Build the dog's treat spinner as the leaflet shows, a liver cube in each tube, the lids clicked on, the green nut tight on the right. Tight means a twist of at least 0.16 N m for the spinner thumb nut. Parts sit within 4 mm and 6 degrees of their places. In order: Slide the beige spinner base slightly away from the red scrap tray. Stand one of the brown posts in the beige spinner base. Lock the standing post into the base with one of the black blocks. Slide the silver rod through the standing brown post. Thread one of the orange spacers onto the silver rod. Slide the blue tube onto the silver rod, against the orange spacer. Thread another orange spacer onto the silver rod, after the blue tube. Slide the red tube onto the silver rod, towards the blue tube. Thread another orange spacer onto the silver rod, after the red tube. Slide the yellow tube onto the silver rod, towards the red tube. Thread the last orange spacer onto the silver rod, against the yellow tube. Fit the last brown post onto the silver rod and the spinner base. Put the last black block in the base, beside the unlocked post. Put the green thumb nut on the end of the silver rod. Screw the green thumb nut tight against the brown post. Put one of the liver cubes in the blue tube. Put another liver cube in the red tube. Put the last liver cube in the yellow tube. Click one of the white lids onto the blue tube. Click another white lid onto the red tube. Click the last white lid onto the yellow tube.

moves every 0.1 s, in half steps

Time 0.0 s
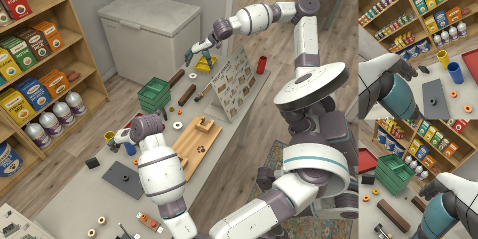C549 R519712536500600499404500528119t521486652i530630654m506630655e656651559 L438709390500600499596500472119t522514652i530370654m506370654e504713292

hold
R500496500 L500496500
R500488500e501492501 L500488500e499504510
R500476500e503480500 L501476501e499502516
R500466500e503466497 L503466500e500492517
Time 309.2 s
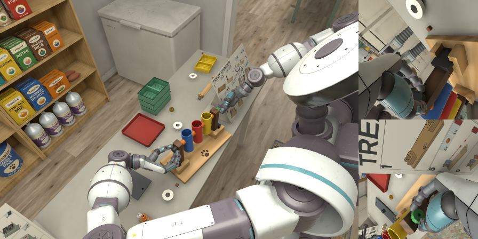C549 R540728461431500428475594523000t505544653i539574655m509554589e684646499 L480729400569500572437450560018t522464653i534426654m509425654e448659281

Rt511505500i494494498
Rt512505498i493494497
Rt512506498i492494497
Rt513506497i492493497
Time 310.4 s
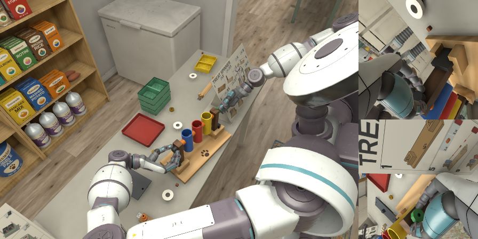C549 R540728461431500428475594523018t517531653i528586655m509554589e684646499 L480729400569500572437450560018t522464653i534426654m509424654e448659281

Rt482508500i517492500
Rt486511500i513490500
Rt495511499i505490499
Rt504512499i497489498
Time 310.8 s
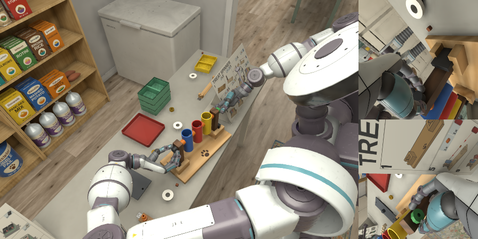C549 R540728461431499428475594523001t502543653i542575654m509554589e684646499 L480729400569500572437450560018t522464653i534426654m509424654e448659281

Rt509512499i493488497
Rt510506500i494492498
Rt510505500i495493498
Rt511504500i495494498
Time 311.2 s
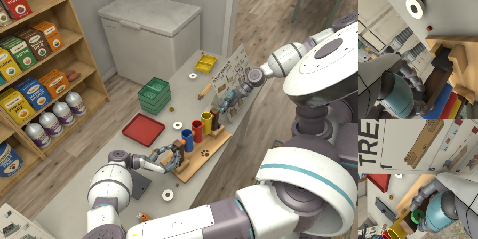C549 R540728461431500428475594523000t505544653i539574655m509554589e684646499 L480729400569500572437450560018t521463653i534426654m509424654e448659281

Rt511504499i493494498
Rt513505498i492494497
Rt514506498i491494497
Rt515508497i492493497
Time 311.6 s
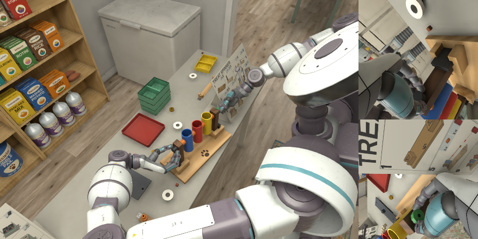C549 R540728461431500428475594523009t511538653i531579655m509554589e684646499 L480729400569500572437450560018t521463653i534426654m509424654e448659281

Rt514509497i493492497
Rt512511497i495490497
Rt505499500i496501500
Rt502497500i498504500
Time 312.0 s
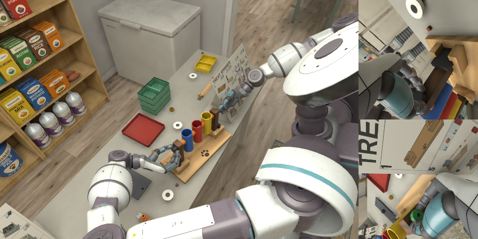C549 R540728461431500428475594523014t521534653i523583655m509554589e684646499 L480729400569500572437450560018t521463653i534426654m509424654e448659281

Rt500496500i500505500
Rt496497499i505502499
Rt489501500i512499500
Rt483506500i517494500
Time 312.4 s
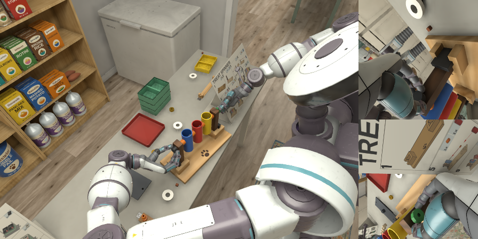C549 R540728461431500428475594523017t514532653i531586655m509554589e684646499 L480729400569500572437450560018t521463653i534426654m509424654e448659281

Rt483510500i516491500
Rt490510499i508490499
Rt501511499i500489499
Rt509512499i494488498
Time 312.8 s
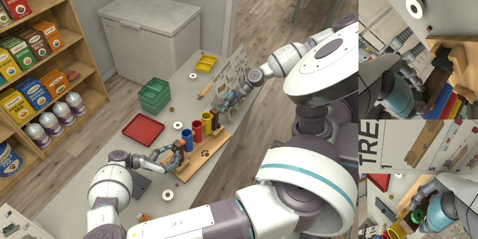C549 R540728461431499428475594523000t503544653i542574654m509554589e684646499 L480729400569500572437450560018t521463653i534426654m509424654e448659281

Rt510511499i493489497
Rt510506500i494493498
Rt511505500
Rt512505499i494494497
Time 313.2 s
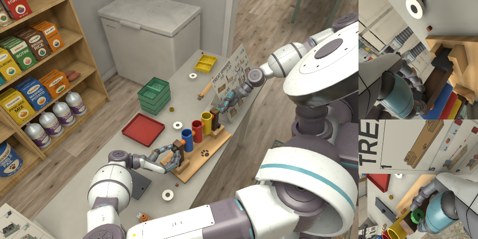C549 R540728461431500428475594523002t506542653i538575655m509554589e684646499 L480729400569500572437450560018t521463653i534426654m509424654e448659281

Rt513506498i493494497
Rt513506498i492494497
Rt513507498i492492497
Rt512508497i492491497
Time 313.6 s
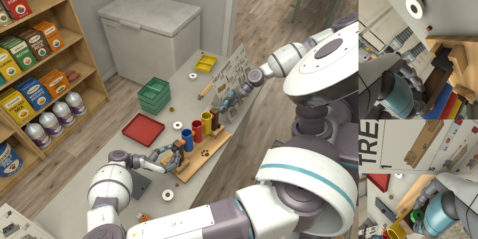C549 R540728461431500428475594523009t515538653i530580655m509554589e684646499 L480729400569500572437450560018t521463653i534426654m509424654e448659281

Rt511510497i494490497
Ri496490497
Rt502497500i497503500
Rt500494500i499506500
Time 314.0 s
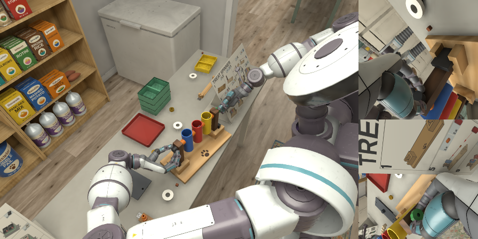C549 R540728461431500428475594523013t521535653i523583655m509554589e684646499 L480729400569500572437450560018t521463653i534426654m509424654e448659281

Rt497495500i502505500
Rt491498500i509502500
Rt484504500i515496500
Rt482509500i517491500
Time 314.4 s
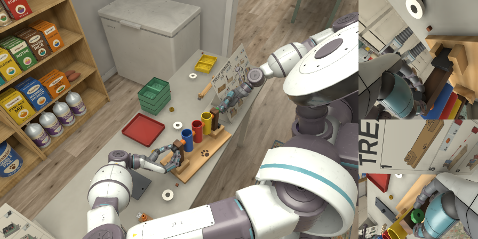C549 R540728461431500428475594523015t509533654i535584655m509554589e684646499 L480729400569500572437450560018t521463653i534426654m509424654e448659281

Rt488510499i512490499
Rt497511499i503490499
Rt506512499i496489498
Rt510512499i493488497
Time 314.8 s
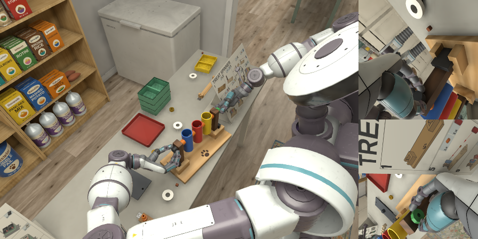C549 R540728461431499428475594523000t504545653i541573654m509554589e684646499 L480729400569500572437450560018t521463653i534426654m509424654e448659281

Rt510506500i495493498
Rt510505500i495494498
Rt510504500i494494498
Rt512505498i493494497
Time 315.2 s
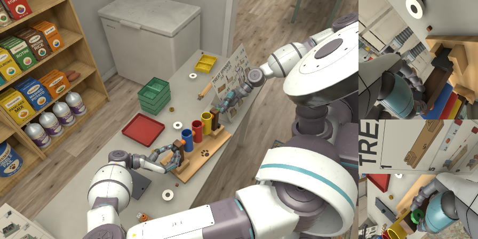C549 R540728461431500428475594523002t506543653i537575655m509554589e684646499 L480729400569500572437450560018t521463653i534426654m509424654e448659281

Rt513505498i492494497
Rt514506498i492494497
Rt514508497i492492497
Rt513510497i493491497
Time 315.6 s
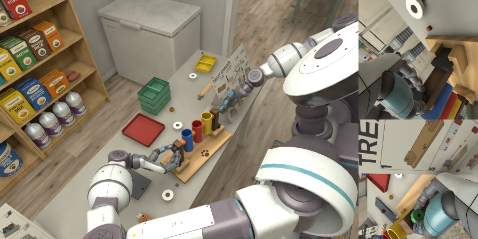C549 R540728461431500428475594523010t515537653i527581655m509554589e684646499 L480729400569500572437450560018t521463653i534426654m509424654e448659281

Rt511511497
Rt505499500i497502500
Rt502496500i499505500
Rt500495500i500505500
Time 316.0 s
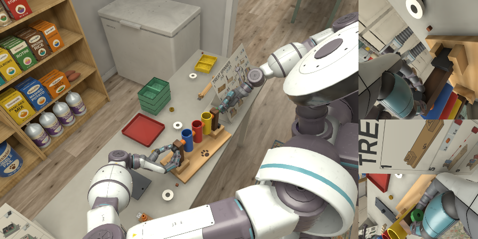C549 R540728461431500428475594523016t521534653i523585655m509554589e684646499 L480729400569500572437450560018t521463653i534426654m509424654e448659281

Rt495497500i506502500
Rt487502500i513498500
Rt482508500i517492500
Rt484510500i515490500
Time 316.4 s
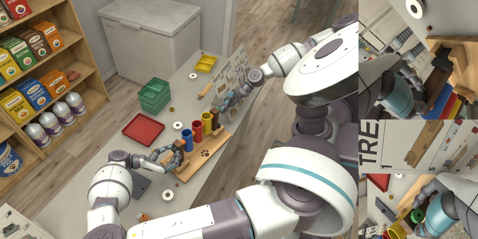C549 R540728461431500428475594523012t506535654i538582655m509554589e684646499 L480729400569500572437450560018t521463653i534426654m509424654e448659281

Rt493510499i507490499
Rt503511499i498490498
Rt509512499i493488497
Rt511507500i494491498
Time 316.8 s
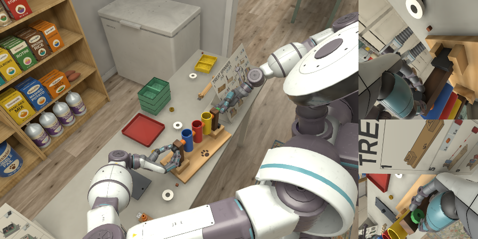C549 R540728461431499428475594523000t503544653i540574654m509554589e684646499 L480729400569500572437450560018t521463653i534426654m509424654e448659281

Ri494493498
Rt511506499
Rt511506499i493494497
Rt513506498i493494497
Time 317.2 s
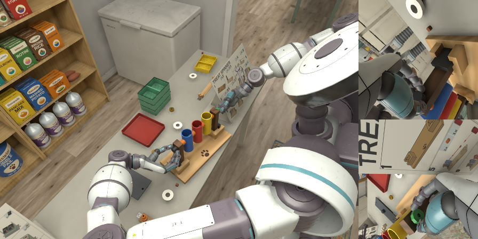C549 R540728461431500428475594523004t507541653i536577655m509554589e684646499 L480729400569500572437450560018t521463653i534426654m509424654e448659281

Rt514507498i492493497
Rt515508497i492492497
Rt513509497i492491497
Rt510511497i494490497
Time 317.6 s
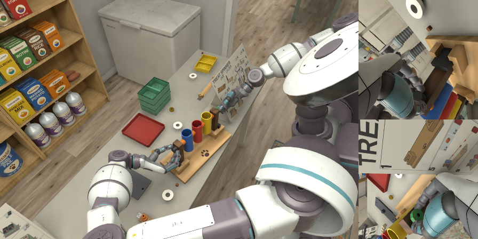C549 R540728461431500428475594523011t519536653i526581655m509554589e684646499 L480729400569500572437450560018t521463653i534426654m509424654e448659281

Rt503499500i495501500
Rt501496500i498504500
Rt500494500i500505500
Rt497496499i503503499
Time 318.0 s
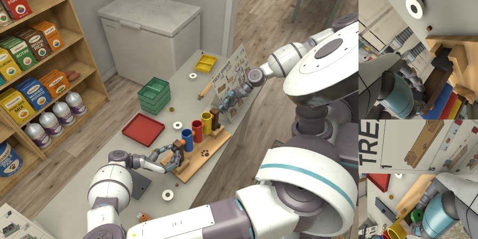C549 R540728461431500428475594523017t521532653i523586655m509554589e684646499 L480729400569500572437450560018t521463653i534426654m509424654e448659281

Rt490500500i510500500
Rt483506500i516495500
Rt482510500i517491500
Rt489510499i510490499
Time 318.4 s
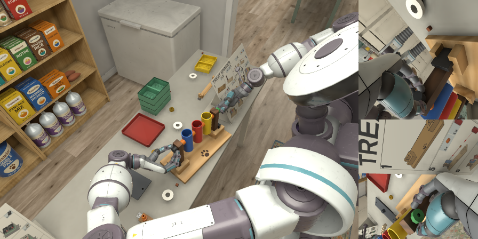C549 R540728461431500428475594523009t502537654i541580655m509554589e684646499 L480729400569500572437450560018t521463653i534426654m509424654e448659281

Rt499511499i501490499
Rt508512499i495489498
Rt510512499i493489497
Rt510506500i495493498
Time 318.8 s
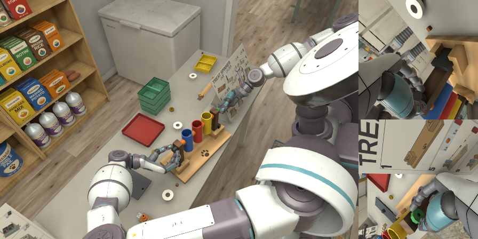C549 R540728461431499428475594523000t504545653i539573654m509554589e684646499 L480729400569500572437450560018t521463653i534426654m509424654e448659281

Rt510505500i495494498
Rt511504500i494494498
Rt512505498i493494497
Rt513505498i492494497
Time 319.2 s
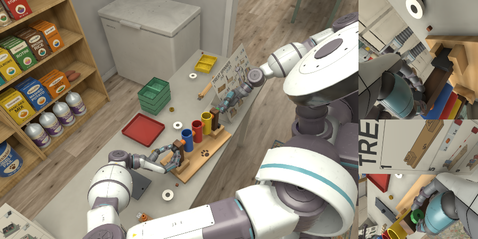C549 R540728461431500428475594523004t509541653i535577655m509554589e684646499 L480729400569500572437450560018t521463653i534426654m509424654e448659281

Rt513506497i492493497
Rt513508497i492492497
Rt512510497i494491497
Rt510511497
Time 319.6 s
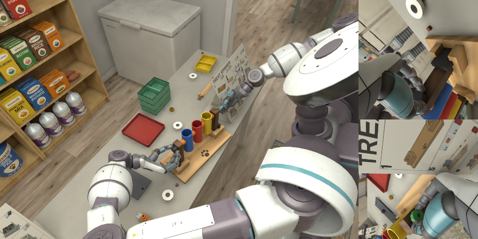C549 R540728461431500428475594523011t519536653i524581655m509554589e684646499 L480729400569500572437450560018t521463653i534426654m509424654e448659281

Rt504498500i498503500
Rt501495499i499505500
Rt499495500i501505500
Rt493497500i507502500
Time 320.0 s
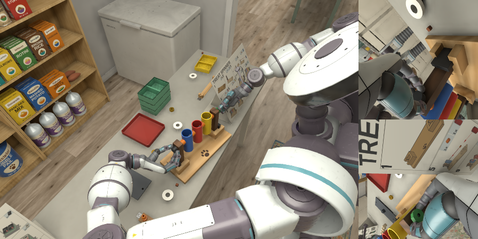C549 R540728461431500428475594523018t521532653i524586655m509554589e684646499 L480729400569500572437450560018t521463653i534426654m509424654e448659281

Rt486503500i514497500
Rt482508500i517492500
Rt485511500i513490500
Rt495511500i505491500
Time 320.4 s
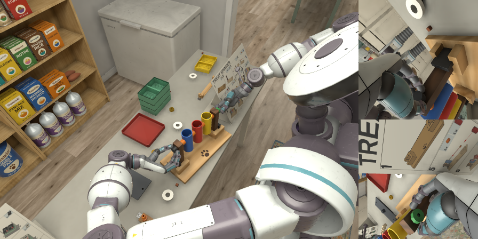C549 R540728461431499428475594523007t501539653i542578655m509554589e684646499 L480729400569500572437450560018t521463653i534426654m509424654e448659281

Rt504512499i497489498
Rt510512499i493488497
Rt510506500i494492498
Rt510505500
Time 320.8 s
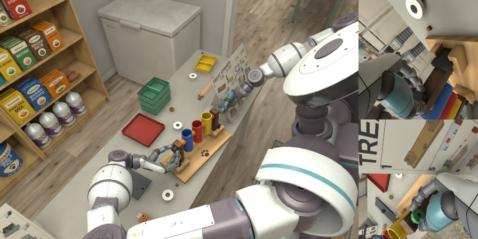C549 R540728461431500428475594523000t504545653i539574655m509554589e684646499 L480729400569500572437450560018t521463653i534426654m509424654e448659281

Rt511505499i495494497
Rt512505499i494494497
Rt513505498i492494497
Rt514506498i491493497
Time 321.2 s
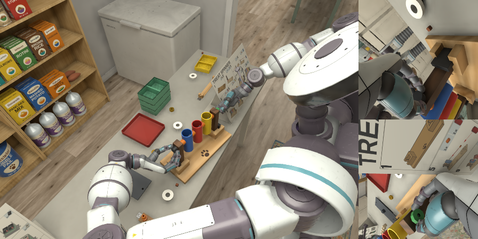C549 R540728461431500428475594523005t508541653i535578655m509554589e684646499 L480729400569500572437450560018t521463653i534426654m509424654e448659281

Rt514507497i491492497
Rt514509497i493491497
Rt512511497i495490497
Rt505500500i497501500
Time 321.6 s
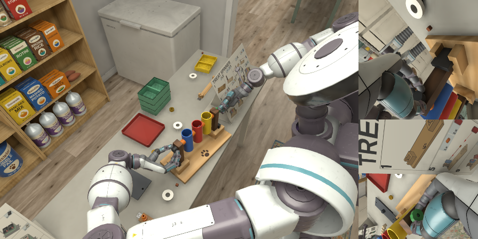C549 R540728461431500428475594523012t521536653i524582655m509554589e684646499 L480729400569500572437450560018t521463653i534426654m509424654e448659281

Rt501497500i498504500
Rt499495500i500505500
Rt495496499i504502499
Rt488500500i511499500
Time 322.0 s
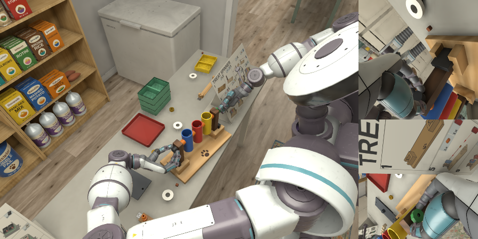C549 R540728461431500428475594523018t520531653i524586655m509554589e684646499 L480729400569500572437450560018t521463653i534426654m509424654e448659281

Rt483506500i517494500
Rt483510500i516491500
Rt491511499i509490499
Rt501512499i500489498
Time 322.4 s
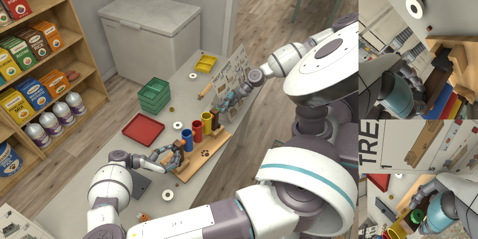C549 R540728461431499428475594523004t501541653i543576654m509554589e684646499 L480729400569500572437450560018t521463653i534426654m509424654e448659281

Rt509512499i494488498
Rt510511499i493489497
Rt510506500i495493498
Rt511505500i495494498
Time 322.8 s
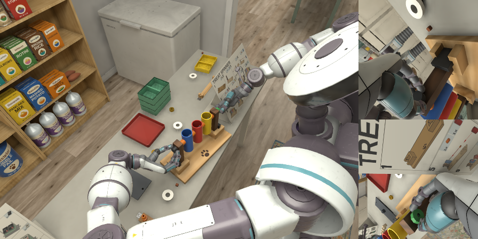C549 R540728461431500428475594523000t505544653i539574655m509554589e684646499 L480729400569500572437450560018t521463653i534426654m509424654e448659281

Rt512505499i494494497
Rt512505498i492494497
Rt513506498i492494497
Rt513507497i492493497
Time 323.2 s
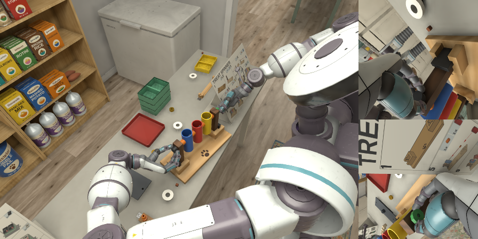C549 R540728461431500428475594523007t512539653i532579655m509554589e684646499 L480729400569500572437450560018t521463653i534426654m509424654e448659281

Rt513509497i493492497
Rt511510497i494491497
hold
Rt502497500i497503500
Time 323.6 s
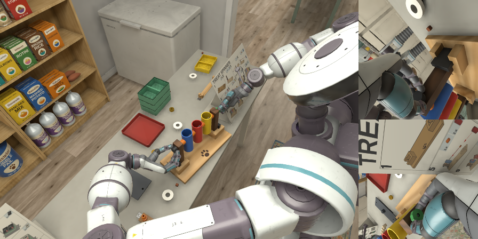C549 R540728461431500428475594523011t521537653i524581655m509554589e684646499 L480729400569500572437450560018t521463653i534426654m509424654e448659281

Rt501494499i499506500
Rt498494499i501505500
Rt491498500i508501500
Rt484504500i515496500
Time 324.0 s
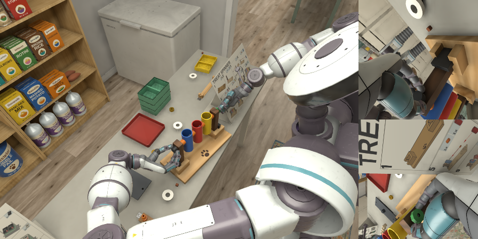C549 R540728461431500428475594523018t516531653i528586655m509554589e684646499 L480729400569500572437450560018t521463653i534426654m509424654e448659281

Rt482509500i518491500
Rt487510500i512490500
Rt497511500i503490499
Rt506512500i495489498
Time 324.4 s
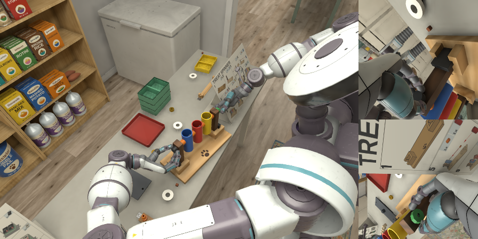C549 R540728461431499428475594523001t502543653i542574654m509554589e684646499 L480729400569500572437450560018t521463653i534426654m509424654e448659281

Rt510512499i493488497
Rt510506500i495493498
Rt510505500i495494498
Rt511504499i494494497
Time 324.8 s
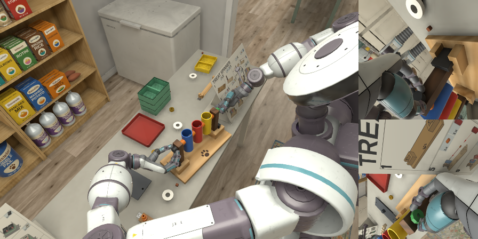C549 R540728461431500428475594523000t505544653i538574655m509554589e684646499 L480729400569500572437450560018t521463653i534426654m509424654e448659281

Rt512505498i493494497
Rt513505498i492494497
Rt514506498i492493497
Rt514508497i492492497
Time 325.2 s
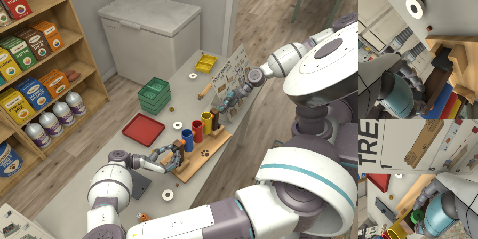C549 R540728461431500428475594523009t513537653i530580655m509554589e684646499 L480729400569500572437450560018t521463653i534426654m509424654e448659281

Rt513510497i494491497
Rt511511497i496490497
Rt505499500i497502500
Rt502496499i498505500
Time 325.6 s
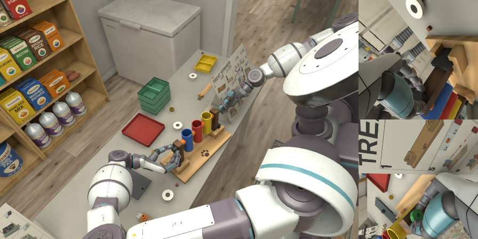C549 R540728461431500428475594523014t521534653i523583655m509554589e684646499 L480729400569500572437450560018t521463653i534426654m509424654e448659281

Ri500505500
Rt494497500i505502500
Rt487502500i513498500
Rt481507500i517492500
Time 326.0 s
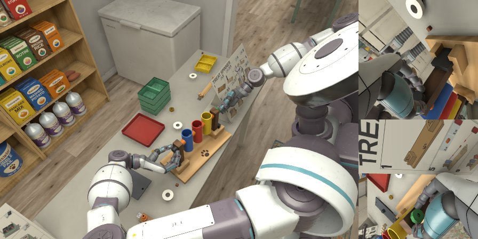C549 R540728461431500428475594523017t512532653i532585655m509554589e684646499 L480729400569500572437450560018t521463653i534426654m509424654e448659281

Rt484510500i515490500
Rt493510500i507490499
Rt503512500i498490499
Rt510513499i494488497
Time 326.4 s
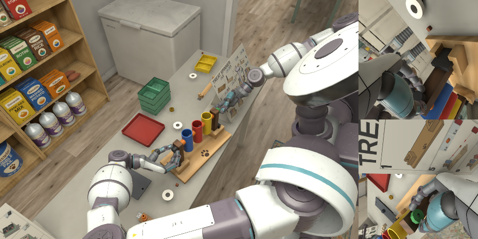C549 R540728461431499428475594523000t503544653i541574655m509554589e684646499 L480729400569500572437450560018t521463653i534426654m509424654e448659281

Rt511508500i494491498
Ri495493498
Rt511505499i494493497
Rt511506499i493493497
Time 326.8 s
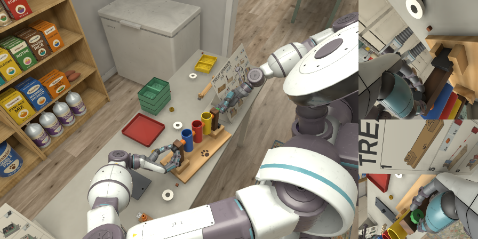C549 R540728461431500428475594523002t505543653i539575655m509554589e684646499 L480729400569500572437450560018t521463653i534426654m509424654e448659281

Rt513506498i492493497
Rt513507498i492493497
Rt513508497i492492497
Rt512509497i493491497
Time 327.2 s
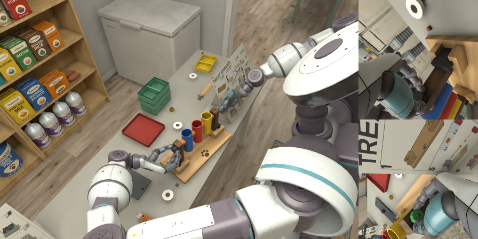C549 R540728461431500428475594523010t516537653i529581655m509554589e684646499 L480729400569500572437450560018t521463653i534426654m509424654e448659281

Rt510510497i494490497
Rt504499500i495501500
Rt502496500i498504500
Rt501495500i500505500
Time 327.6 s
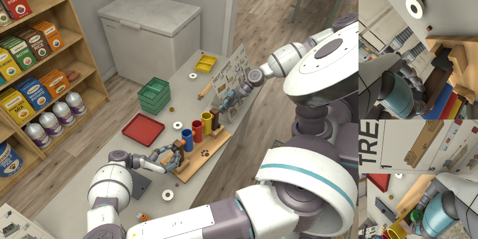C549 R540728461431500428475594523014t521534653i523584655m509554589e684646499 L480729400569500572437450560018t521463653i534426654m509424654e448659281

Rt497496499i503504499
Rt490499499i510500499
Rt483505500i516495500
Rt482509500i517491500
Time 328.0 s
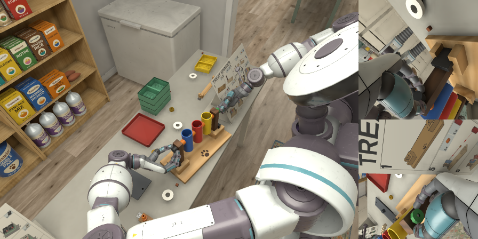C549 R540728461431500428475594523015t508534653i536583655m509554589e684646499 L480729400569500572437450560018t521463653i534426654m509424654e448659281

Rt489511500i510491500
Rt499511499i501490499
Rt508512499i495488498
Rt510512499i493488497
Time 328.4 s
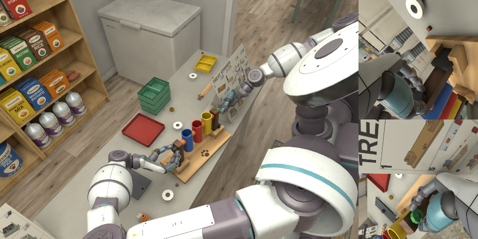C549 R540728461431499428475594523000t504545653i540573654m509554589e684646499 L480729400569500572437450560018t521463653i534426654m509424654e448659281

Rt509506500i495493498
Rt510505500i495494498
Rt511504499i494494497
Rt512504498i493494497
